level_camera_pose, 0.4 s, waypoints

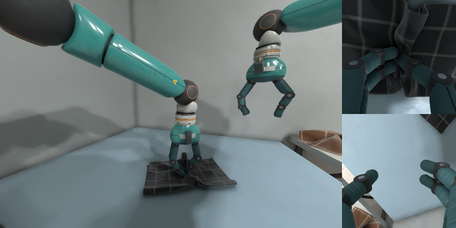R 274 39 346, 1 100 -1, -71 1 71, 59, tips 0 -39 146, 12 38 147, -12 38 147. L 44 220 329, 1 100 1, 99 -1 13, 0, tips 0 7 145, 12 -9 146, -12 -9 146. Base. Head -5 8. Camera 198, 0 14 99, 100 0 0
R569510336501600499429501571059t500500500i500500500m500500500 L511555332501600501599499513000t500500500i500500500m500500500 B500500500 E500500

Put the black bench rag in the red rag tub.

R569510337501600499429501571060 L510551332501600500599499513000t500472482i500522488m500521489
